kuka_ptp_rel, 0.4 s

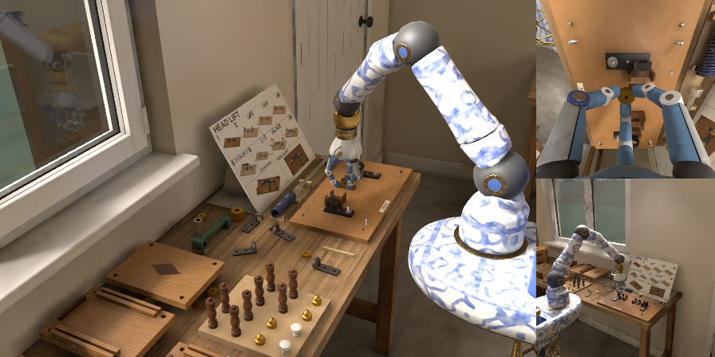R joints 6 34 -22 105 18 44 -7, 481 -173 101, 0 0 -100, 87 -50 0, 19, tips 0 -17 145, 16 9 146, -15 8 145. Torso joints 519. Base. Camera -14 1174 893, 43 -77 -47, -88 -46 -5

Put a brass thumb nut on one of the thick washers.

PTP_REL {A1 9.87, A2 7.10, A3 -6.45, A4 -10.75, A5 6.40, A6 6.77, A7 12.21}
GRIP(4.2)
